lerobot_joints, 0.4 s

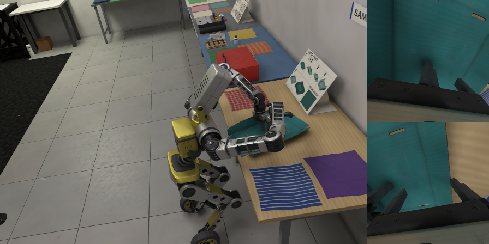R joints 111 32 -102 98 -71 84 51, 441 -106 853, -1 6 -100, 20 -98 -6, 110. L joints 124 17 -125 101 -57 53 77, 426 18 815, 4 -20 -98, 20 -96 21, 0. Torso joints 228. Base. Camera -216 -1299 2006, 9 80 -59, 96 -23 -15
{"right_j1.pos": 110.7, "right_j2.pos": 32.4, "right_j3.pos": -102.4, "right_j4.pos": 97.6, "right_j5.pos": -70.7, "right_j6.pos": 84.2, "right_j7.pos": 51.0, "right_grip.pos": 100, "left_j1.pos": 123.8, "left_j2.pos": 17.5, "left_j3.pos": -124.6, "left_j4.pos": 101.0, "left_j5.pos": -56.7, "left_j6.pos": 52.9, "left_j7.pos": 77.0, "left_grip.pos": 0, "t1.pos": 228.3, "forward.pos": 0.0, "left.pos": 0.0, "turn_left.pos": 0.0}

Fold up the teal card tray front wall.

{"right_j1.pos": 109.9, "right_j2.pos": 33.1, "right_j3.pos": -98.9, "right_j4.pos": 96.4, "right_j5.pos": -66.5, "right_j6.pos": 82.6, "right_j7.pos": 49.5, "right_grip.pos": 93, "left_j1.pos": 122.7, "left_j2.pos": 17.0, "left_j3.pos": -125.1, "left_j4.pos": 100.8, "left_j5.pos": -57.1, "left_j6.pos": 51.7, "left_j7.pos": 77.1, "left_grip.pos": 0, "t1.pos": 227.4, "forward.pos": -0.1, "left.pos": 0.0, "turn_left.pos": 0.0}
